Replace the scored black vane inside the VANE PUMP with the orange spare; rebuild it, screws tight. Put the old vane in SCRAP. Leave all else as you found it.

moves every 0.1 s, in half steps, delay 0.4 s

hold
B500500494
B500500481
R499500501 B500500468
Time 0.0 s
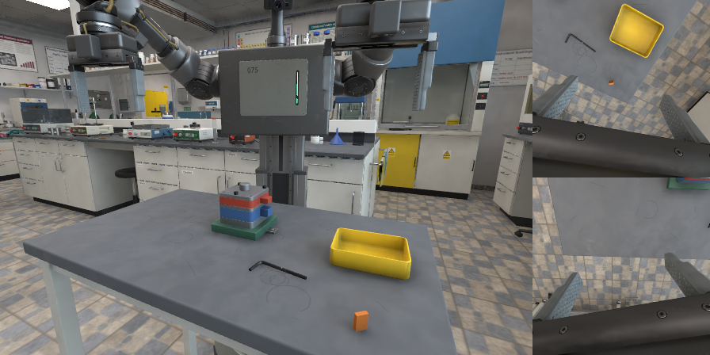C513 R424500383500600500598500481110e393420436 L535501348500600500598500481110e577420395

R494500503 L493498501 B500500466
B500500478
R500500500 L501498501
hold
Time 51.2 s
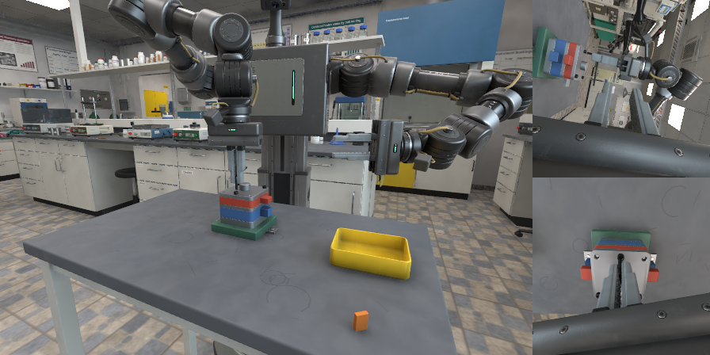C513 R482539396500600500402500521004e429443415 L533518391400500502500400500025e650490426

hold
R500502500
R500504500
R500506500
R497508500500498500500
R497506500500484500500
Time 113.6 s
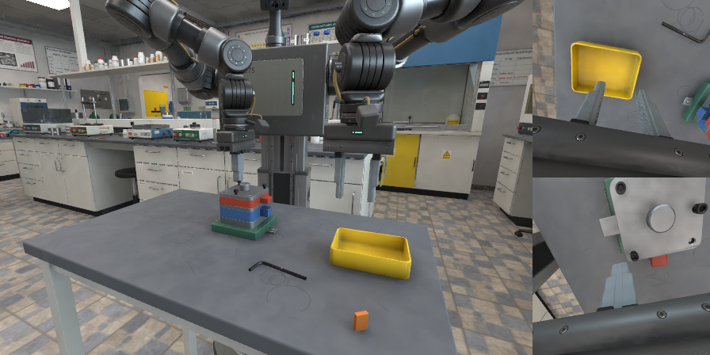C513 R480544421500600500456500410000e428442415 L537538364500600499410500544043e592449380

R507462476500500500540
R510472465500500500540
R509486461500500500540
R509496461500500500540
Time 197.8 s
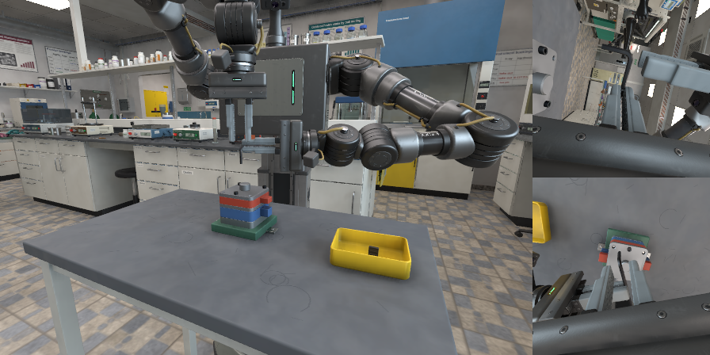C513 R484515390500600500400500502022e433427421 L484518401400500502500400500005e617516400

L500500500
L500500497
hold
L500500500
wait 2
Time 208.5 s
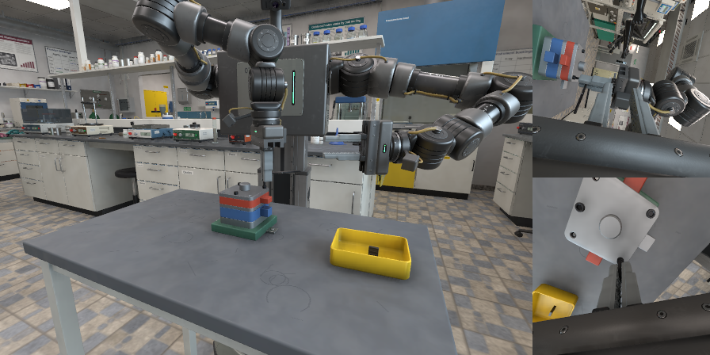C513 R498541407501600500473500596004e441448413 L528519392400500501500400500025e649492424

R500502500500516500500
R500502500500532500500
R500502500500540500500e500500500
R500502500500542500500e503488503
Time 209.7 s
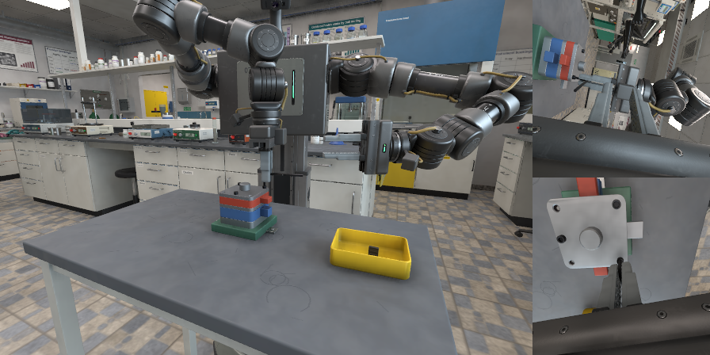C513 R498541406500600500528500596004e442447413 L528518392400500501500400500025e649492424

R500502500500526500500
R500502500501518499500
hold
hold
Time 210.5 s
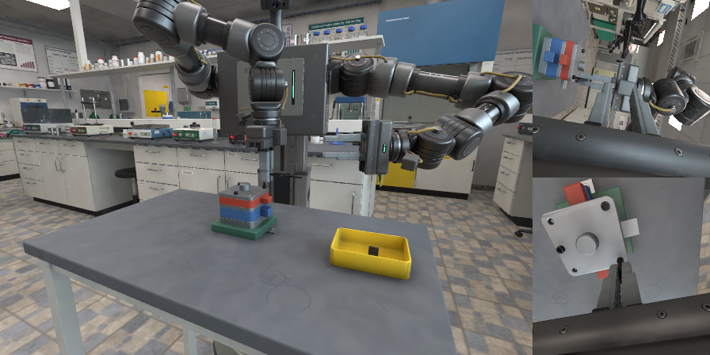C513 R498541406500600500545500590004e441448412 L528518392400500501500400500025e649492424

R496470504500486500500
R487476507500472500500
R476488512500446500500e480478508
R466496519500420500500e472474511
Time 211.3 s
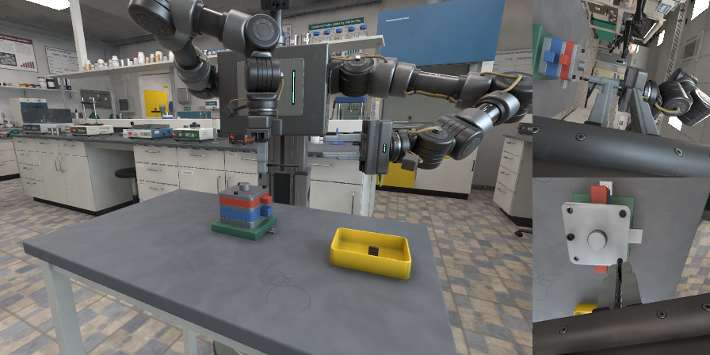C513 R495535408500600500509500600004e439443414 L528519392400500501500400500025e649492424

R469504517501428501500
R479508512500456500500
R487514507500486500500
R494518503500506500500
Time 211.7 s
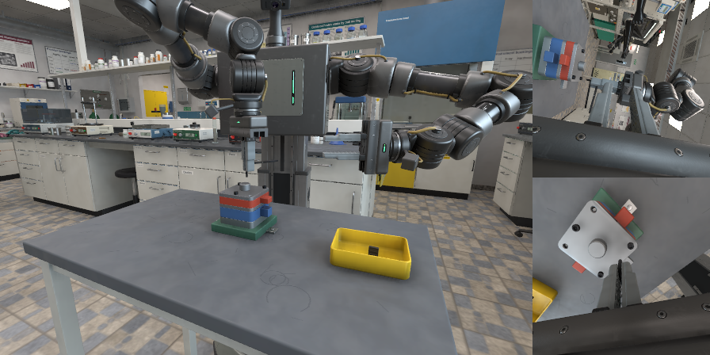C513 R486535413500600499441501581004e432439416 L528518392400500501500400500025e649491424

R499514501500510500500
R500506500500506500500
hold
hold
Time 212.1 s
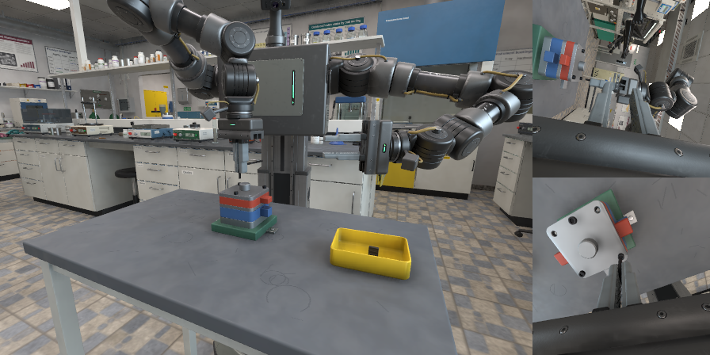C513 R482537415500600500421500562004e427439417 L528518392400500501500400500025e649491424

R500502503
R499504501
R500506500e503498500
R500508500500502500500
R500506500500516500500
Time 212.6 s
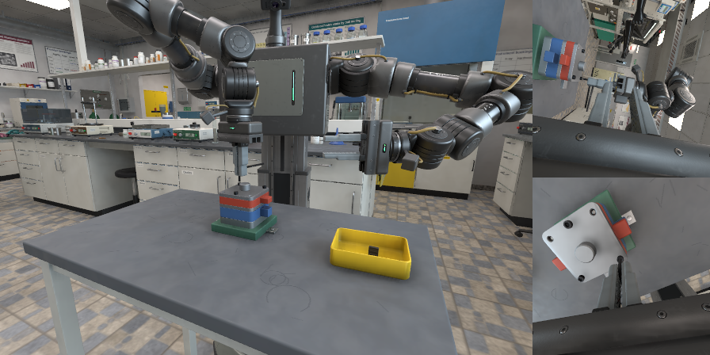C513 R482539415500600500425500566004e427441416 L528518392400500501500400500025e649491424

R500504500500532500500
R500502500501540499500
R500500500500540500500
R500500500500540500500
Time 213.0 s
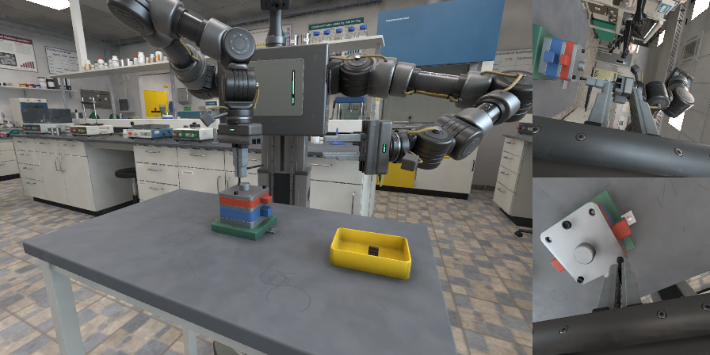C513 R482540415500600500425500566004e428441416 L528519392400500501500400500025e649491424

R500500500500542500500
R500500500501542501500
R500500500501542501500
R500502500500540500500e503498500
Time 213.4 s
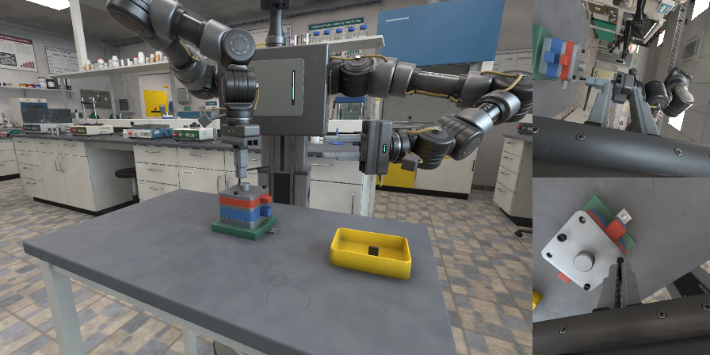C513 R482540415500600500443500582004e428442415 L528519392400500501500400500025e649491424

R500502500500538500500
R500504500500526500500
hold
hold
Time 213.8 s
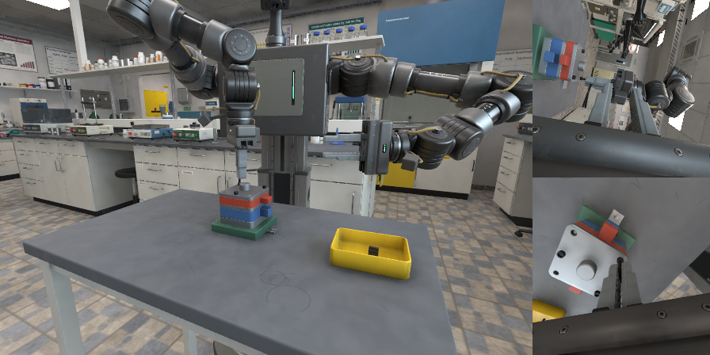C513 R482540415500600500469500595004e428443415 L528519392400500501500400500025e649491424

R500504500501518499500
R500504500501534499500
R500504500500540500500
R500504500500542500500
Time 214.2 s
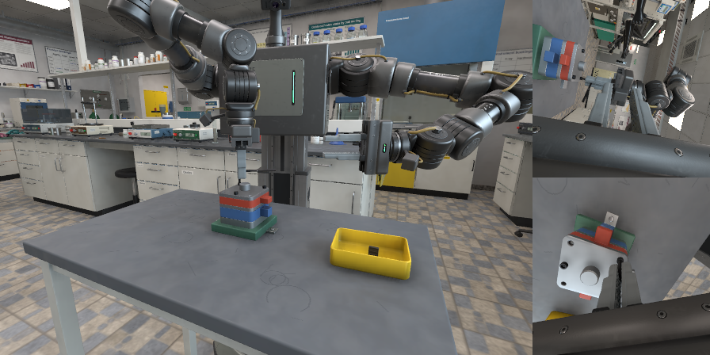C513 R482540415500600499487501599004e428443415 L528518392400500501500400500025e649491424

R500504500503542500500
R500504500503540500500
R500504500500526500500
hold
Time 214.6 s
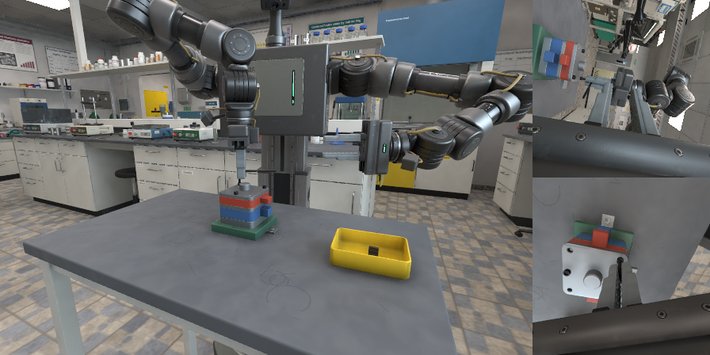C513 R482540414500600499505501600004e427444415 L528519392400500501500400500025e649491424

hold
R500504503503492500500
R500500503503482500500
R500488503501484499500
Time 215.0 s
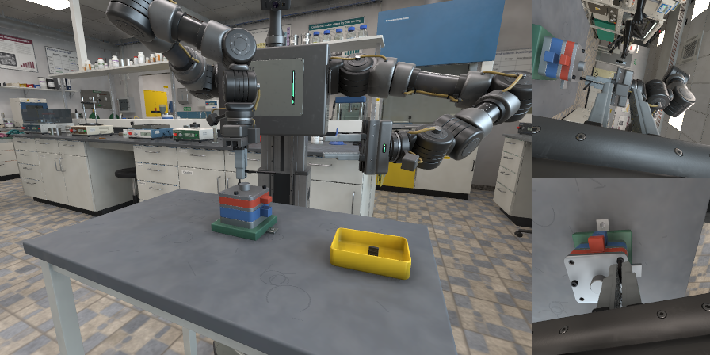C513 R482540414500600499528501596004e427445415 L528518392400500501500400500025e649491424

R501474501500490500500
R500462497500488500500
R500460489500474500500
R502466473500446500500e501466513
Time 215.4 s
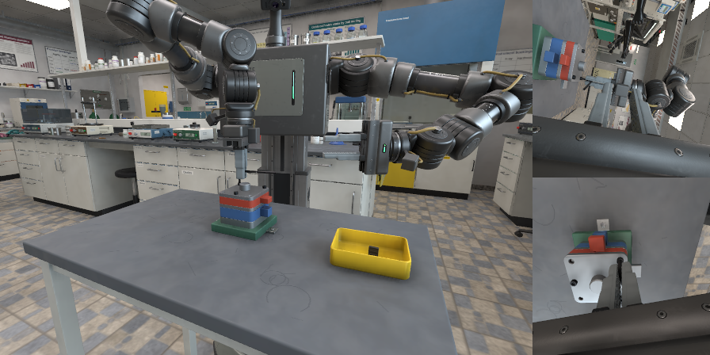C513 R482541414500600500523500597004e427445415 L528519392400500501500400500025e649491424

R503474458500420500500e511468511
R505478451500402500500e513472510
R505478448500392500500e514474509
R505476445499388499500e520474509
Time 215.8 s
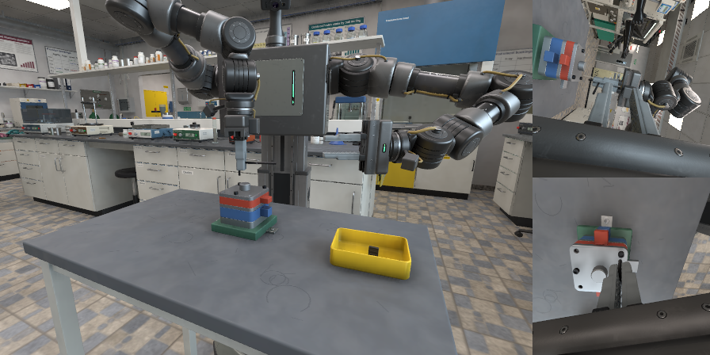C513 R482534413500600500512500599004e426440416 L528518393400500501500400500025e649491424

R504478446499388499500e523472509 L496500501
R504478449499390499500 L477500505
R503478452500398500500 L452500511
R503484460500420500500 L411500520
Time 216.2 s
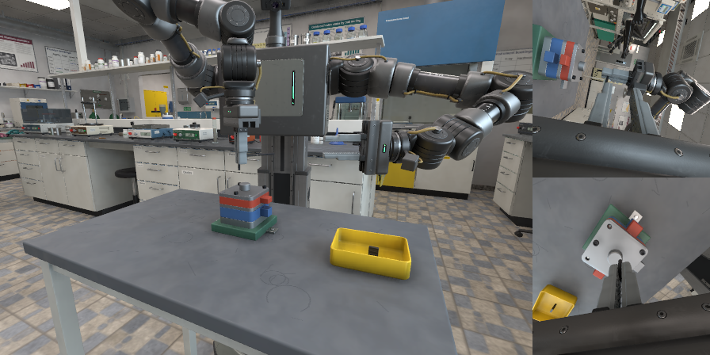C513 R483529404500600501449499586004e429434419 L528519392400500501500400500025e649491424

R500490475497448500500 L375500527
R500496489499474499500 L358498529
R497498497500490500500 L361498529e395574424
L392498524
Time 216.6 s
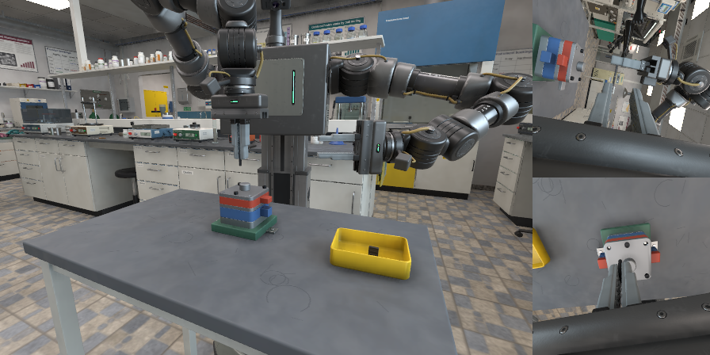C513 R484524393500600501403500526004e434429420 L524518393400500501500400500025e646494421

L426500516
L465500507
hold
hold
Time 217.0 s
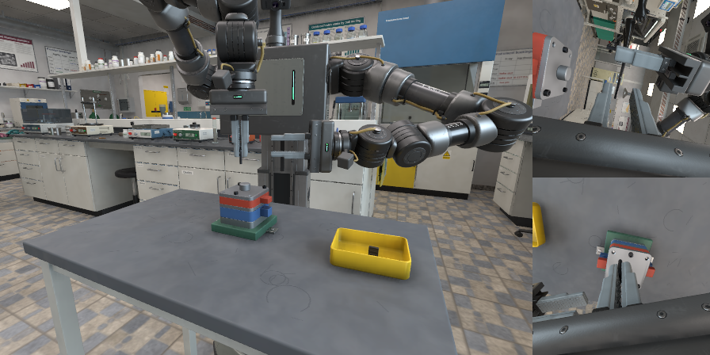C513 R485523389500600500400500502004e436427421 L500518398400499502501400500025e629509407

R500500500
hold
L494500500
L489500500
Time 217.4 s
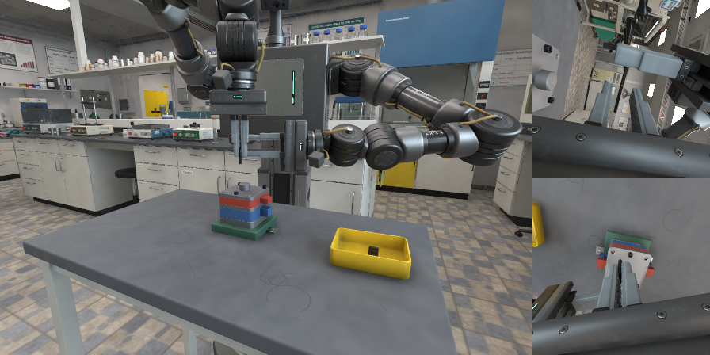C513 R485523390500600500400500501004e436427421 L487518401400500502500400500025e620515401

L484500501
L486500500
L492500500
L497500500
hold
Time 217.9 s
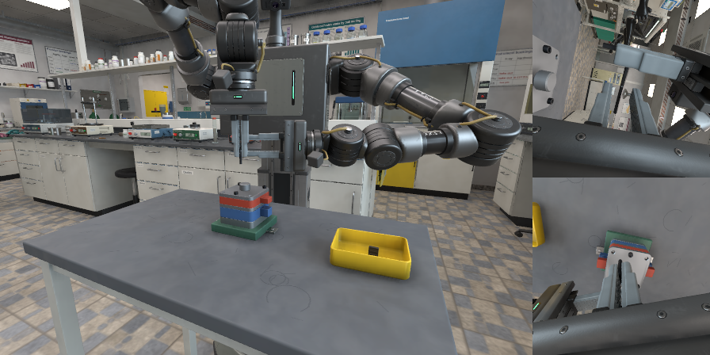C513 R485523390500600500400500502004e436427421 L486518401400500501500400500025e619515401

L499500501500500500476
hold
hold
L500500500
hold
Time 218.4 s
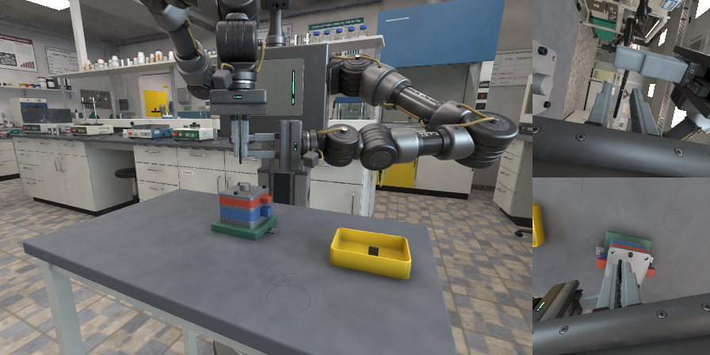C513 R485523390500600500400500502004e436427421 L484519401400500501500400500025e617516400

hold
hold
hold
R500500500500500500518
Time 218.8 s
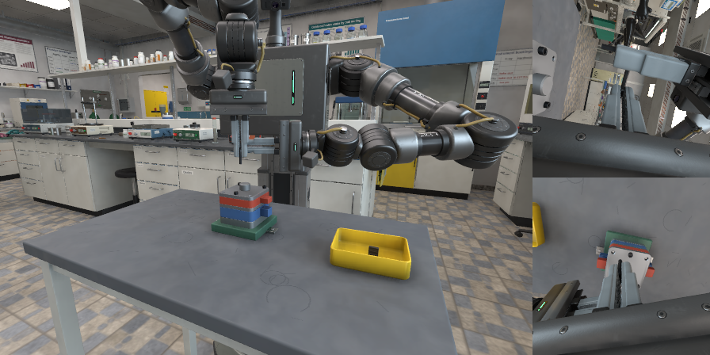C513 R484523390500600500400500502004e436427421 L484519401400500501500400500005e617516400

hold
hold
hold
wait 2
R499488501
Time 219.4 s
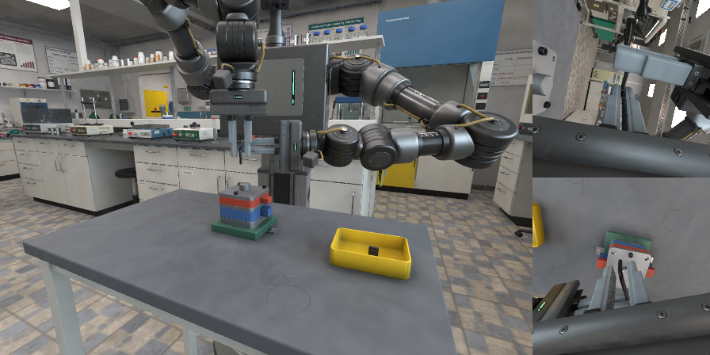C513 R485523389500600500400500502022e436427421 L484519401400500501500400500005e617516400

R499468501
R494448503500500500538
R486438508
R462448521e461458532
R425472537e426468533
R393492551e396478537 L509500497
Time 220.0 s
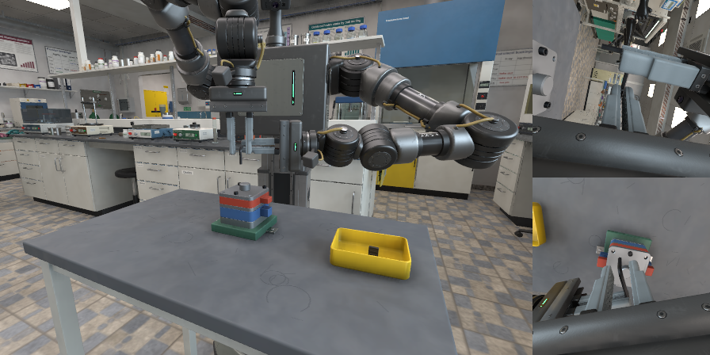C513 R484520389500600500400500502022e436426422 L484519401400500501500400500005e617516400

R379500559e382486545 L526500495
R393500554e399492545 L557500489
R424500540e427496537 L595500483
R459500523 L625500476500502500500
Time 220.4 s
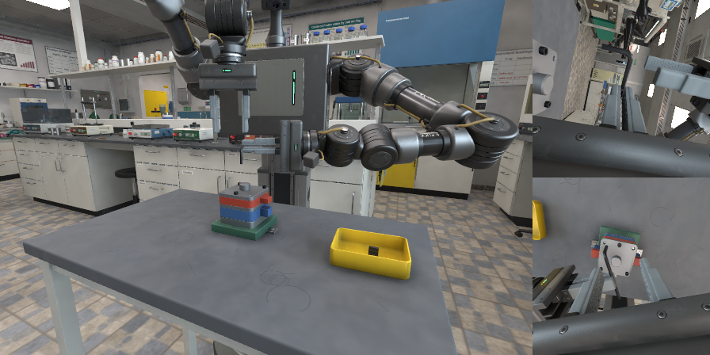C513 R477510393500600500400500502056e428418428 L484519401400500501500400500005e617516400

R486500508 L638500472501504499500
L622508471500514492500
L594518470497528480500
R497500500 L556532468492548466500
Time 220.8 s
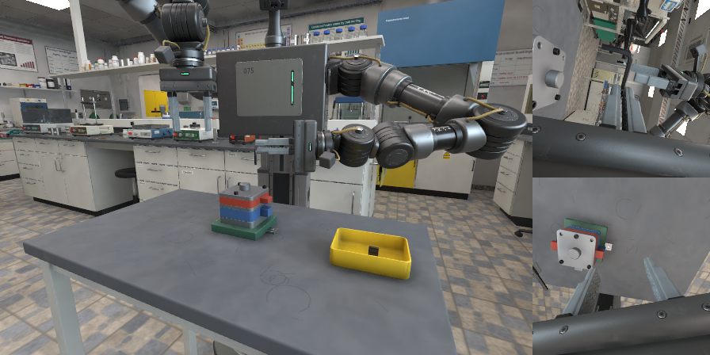C513 R455511404501600500400501502060e407416436 L495519399400500501500400500005e627510405

L523544464487566452500e436460409
L496550459477580445500e376446355
L479552456467586443500e323414332
L472550454458590446500
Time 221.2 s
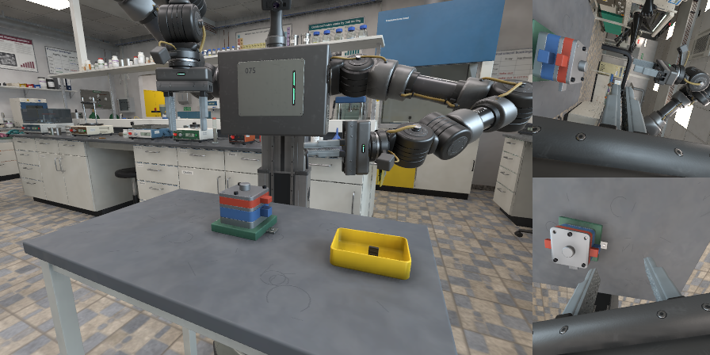C513 R454510405500600500400500502060e405416438 L520520393401507511494400501005e643496416

L471548453450592451500
L474548447441592460500
L475546440434592469500
L474546433431592481500
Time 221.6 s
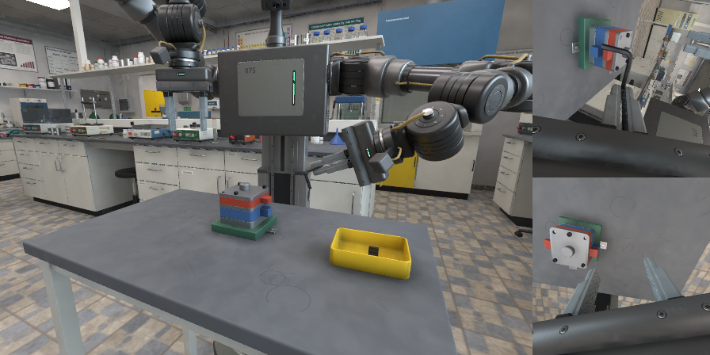C513 R453510405500600500400500502060e405416438 L522531385426542553467409527005e622485392

L470548429429592493500
L466546430433588503500
L461544432436586512500
L463550441446572516500
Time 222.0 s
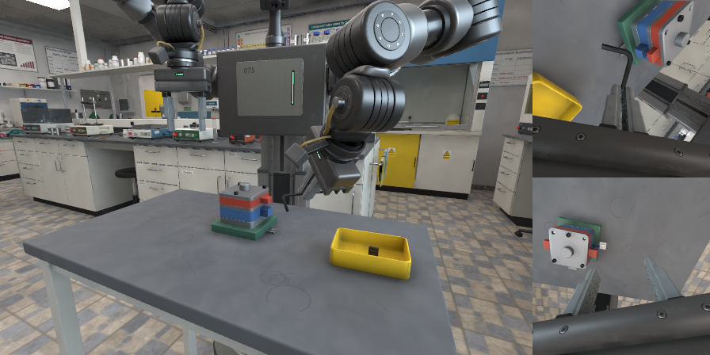C513 R453511405500600500400500502060e405416438 L517540376475575561474434570005e574461375

L469562457463552516500e504532493
L481568474479532512500
L490568487
L497554497
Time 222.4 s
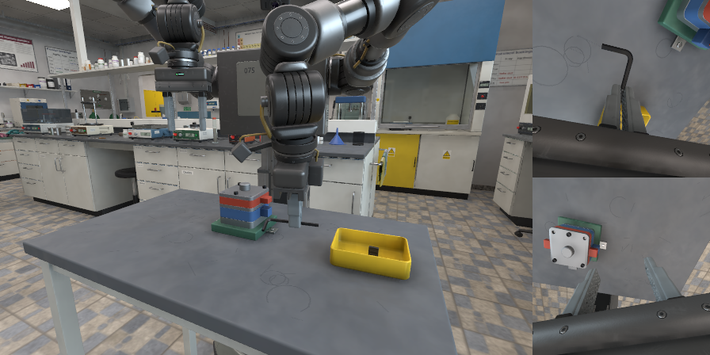C513 R453510405500600500400500502060e405416438 L510551361506598520533480592005e553453377

L499534501
L499516501497500500500
hold
hold
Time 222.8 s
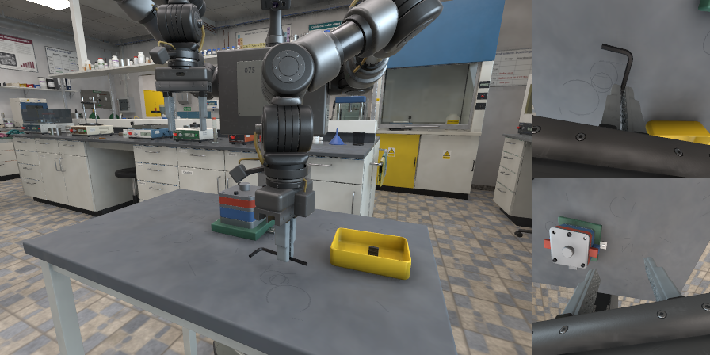C513 R453510405500600500400500502060e405416437 L506564355500600501557499582005e553461375

hold
hold
hold
L500502500500500500516
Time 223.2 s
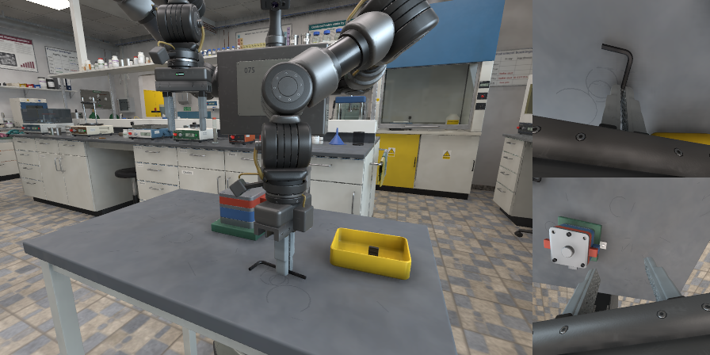C513 R453510405500600500400500502060e405416437 L505568355500600500557500582005e553464375

hold
hold
hold
hold
hold
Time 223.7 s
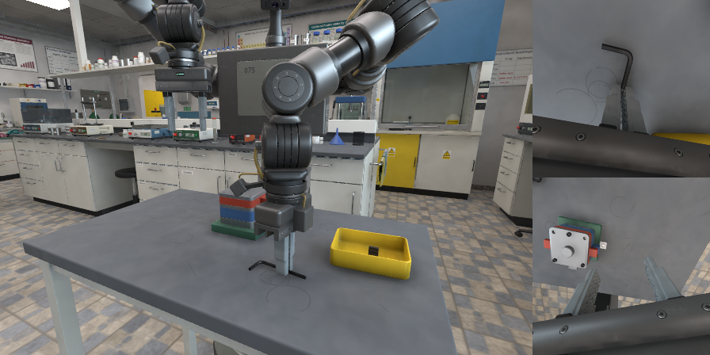C513 R453510405500600500400500502060e405416437 L505568355500600500557500582005e553464375

L500494500
L500480500
L500452500500500500522
L500426500
L500408500
L500404500
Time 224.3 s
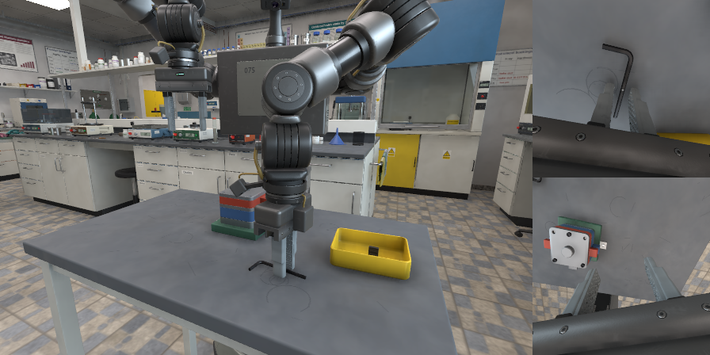C513 R453510405500600500400500502060e405416437 L505568355500600500557500582021e553464375

L501418501
L500442500
L500466500
L500486500
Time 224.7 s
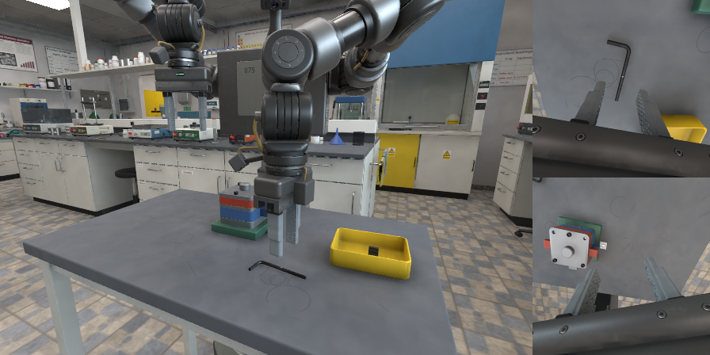C513 R453510405500600500400500502060e405416437 L505557355500600500557500582043e555454376

L500496500
hold
hold
hold
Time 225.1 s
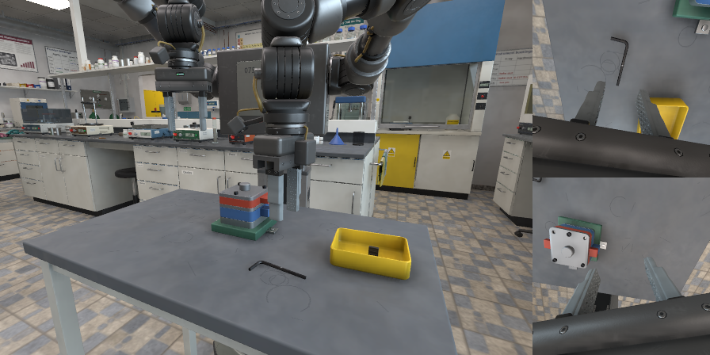C513 R453510405500600500400500502060e405416437 L505542355500600500557500582043e557445378

hold
hold
hold
hold
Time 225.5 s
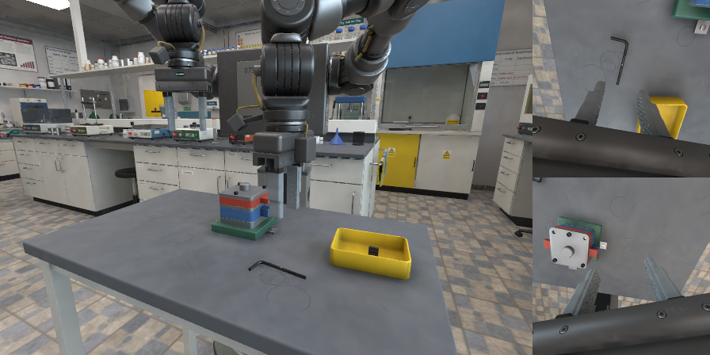C513 R453510405500600500400500502060e405416437 L505541355500600500557500582043e557445378

hold
hold
hold
hold
